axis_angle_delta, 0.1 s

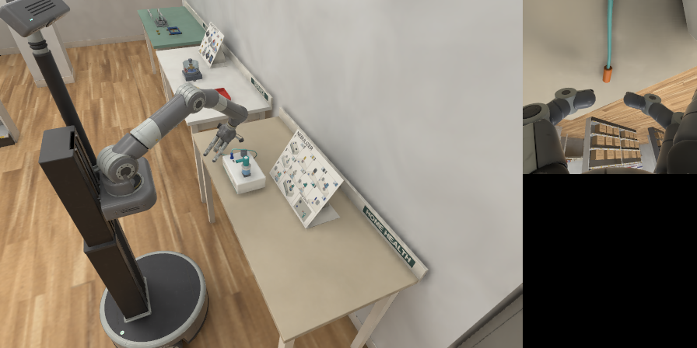R 555 393 50, -37 24 -90, -67 -74 8, 38, tips 0 -32 158, 30 125 157, 0 29 160, -30 123 159. Base. Camera 200 -1045 1169, 30 68 -67, 92 -38 3

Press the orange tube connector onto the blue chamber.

position: 0.0 0.0 0.0; rotation: -0.49 -0.79 0.36 0.1; gripper: 3.8; thumb: 0.0 0.0 0.0; index: 0.0 0.0 0.0; middle: 0.0 0.0 0.0; ring: 0.0 0.3 -0.3
base: 0.0 0.0 0.0
